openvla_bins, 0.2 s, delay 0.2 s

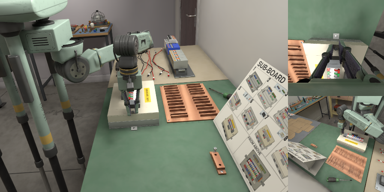R -44 49 872, 6 88 47, -100 9 -4, 16. Base. Camera 527, -6 -88 -47

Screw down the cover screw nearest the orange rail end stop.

129 128 128 125 92 109 34 128 128 128
